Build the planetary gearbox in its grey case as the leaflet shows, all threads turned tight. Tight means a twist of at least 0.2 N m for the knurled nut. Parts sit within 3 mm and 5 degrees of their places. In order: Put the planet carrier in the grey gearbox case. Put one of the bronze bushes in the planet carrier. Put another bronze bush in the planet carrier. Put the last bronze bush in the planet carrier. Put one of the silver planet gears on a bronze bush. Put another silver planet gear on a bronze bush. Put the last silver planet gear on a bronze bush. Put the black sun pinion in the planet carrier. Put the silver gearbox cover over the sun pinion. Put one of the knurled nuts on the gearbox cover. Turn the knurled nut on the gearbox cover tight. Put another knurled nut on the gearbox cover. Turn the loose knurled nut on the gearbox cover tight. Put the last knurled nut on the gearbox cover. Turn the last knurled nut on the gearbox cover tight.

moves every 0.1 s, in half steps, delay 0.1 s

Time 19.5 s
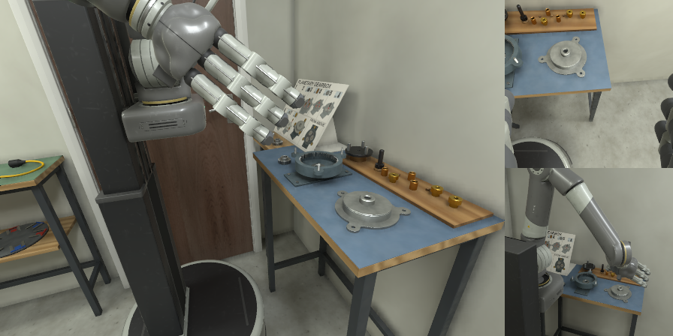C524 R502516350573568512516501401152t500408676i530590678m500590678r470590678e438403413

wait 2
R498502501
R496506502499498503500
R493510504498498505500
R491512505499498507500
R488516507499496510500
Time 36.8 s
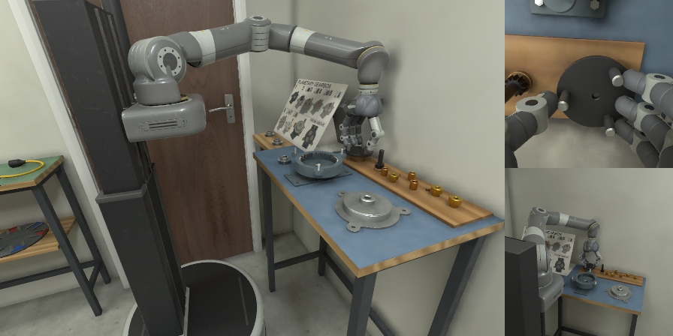C524 R593576458500600500470500596061t500455676i530542678m500540678r470542678e505481495

Rt500523494i500488498m500490499r500488498
hold
R501494502t500524494i500483497m500491498r500484497
R501490502m500494499r500483497
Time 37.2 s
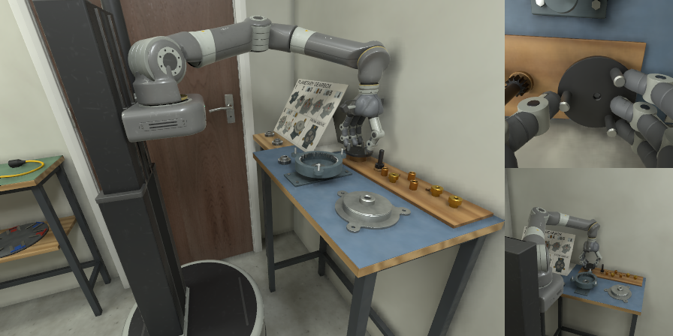C524 R593576458500600500470500596049t500459675i530542678m500531676r470542678e505481495

R499480503
R499470503
R500462500
R499452498
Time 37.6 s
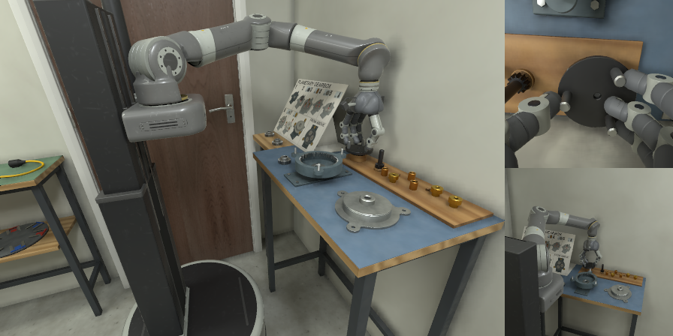C524 R593572458500600499470500596044t500459675i530543678m500527676r470542678e504478495

R494438497
R485426492
R462426477
R440434465e463456516
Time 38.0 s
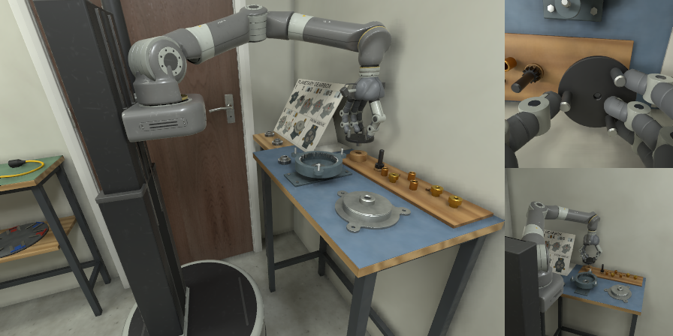C524 R590559457500600499470501595044t500459675i530543678m500526676r470542678e500468496

R421458456
R410480451
R408492448
R407498446e467488518
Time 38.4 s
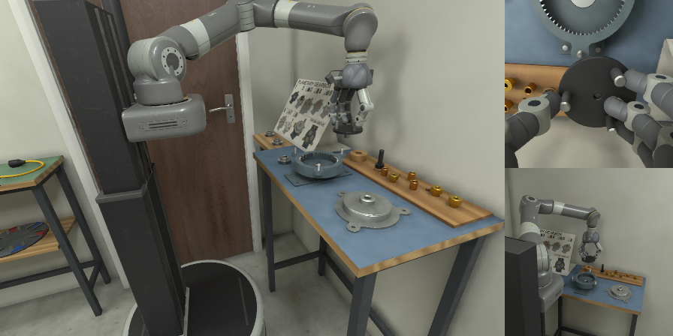C524 R572552447501600500470500595044t500459675i530543678m500526676r470542678e490461501

R408508448e474500519
R415522453
R438542466
R462556477
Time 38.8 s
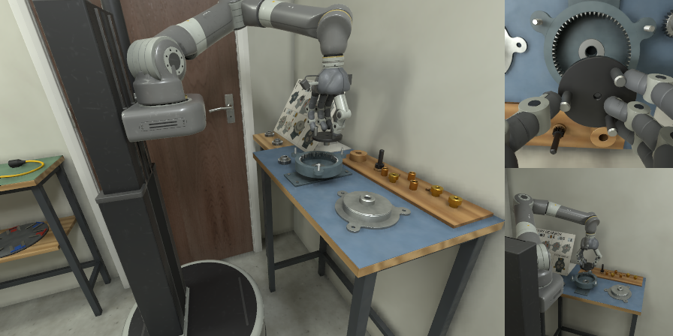C524 R553556436501600500470500596044t500459675i530543678m500526676r470542678e486462505

R483556489
R495544496
R499522498
hold
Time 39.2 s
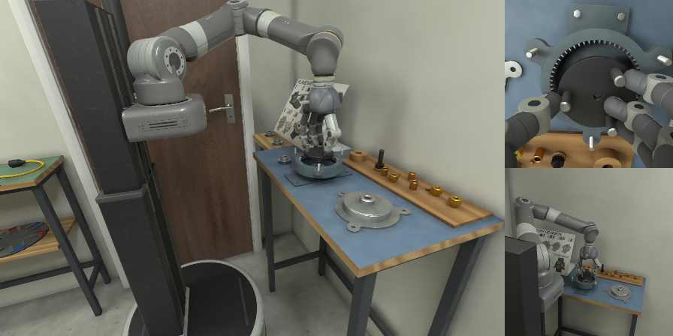C524 R550567434500600499470500596044t500459675i530543678m500526676r470542678e488467505

hold
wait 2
R500498500
R500500500503500501500
R499502498504500500500
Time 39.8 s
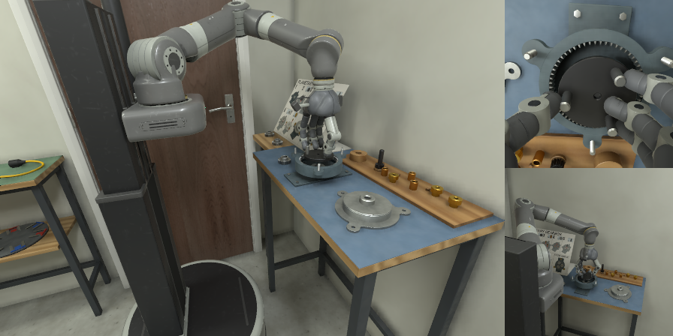C524 R550568434500600500470500596044t500459675i530543678m500526676r470542678e489467505

R499502498504500500500
R499504498
R500506500
R500508500e504512503
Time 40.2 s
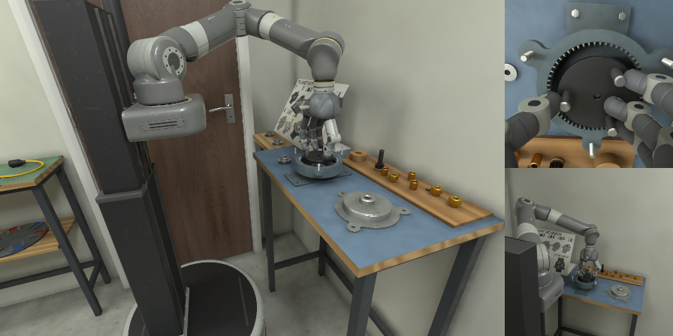C524 R550569434500600502470498595044t500459675i530543678m500526676r470542678e490467504

R500506500
R500506500
R500506500
R500506500
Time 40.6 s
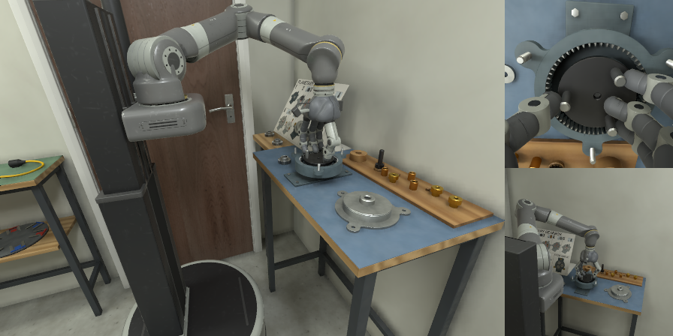C524 R550572434500600502470498596044t500459675i530543678m500526676r470542678e491470504

R500506500
R500506500
R500506500
R498506501
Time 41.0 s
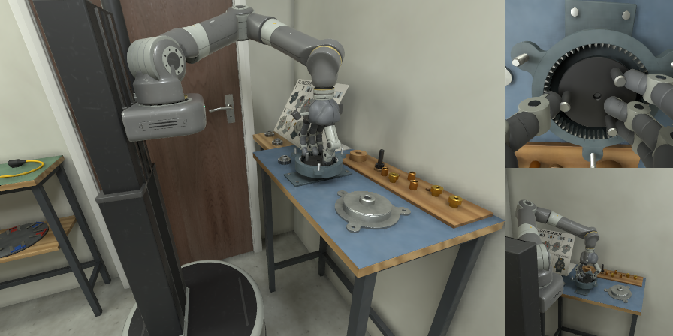C524 R550574434500600502470498596044t500459675i530543678m500526676r470542678e491471504

R498506501
R498504501
R500502500
hold
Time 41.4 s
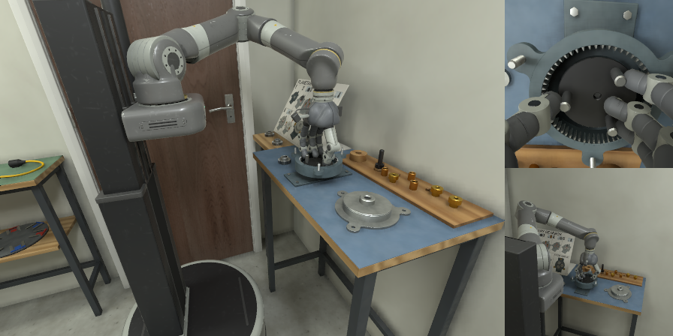C524 R550575434500600501470499595043t500460675i530543678m500526676r470543678e491471505

hold
R500496500500500500500
hold
hold
